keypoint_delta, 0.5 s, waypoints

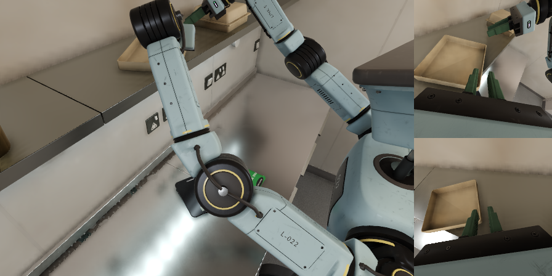R -51 232 817, -79 61 6, 8 0 100, 22. L -72 234 623, 6 49 87, 100 0 -7, 22. Camera 1917, 2 66 75, 100 -3 0

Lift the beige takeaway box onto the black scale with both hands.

R471530488 L503531521
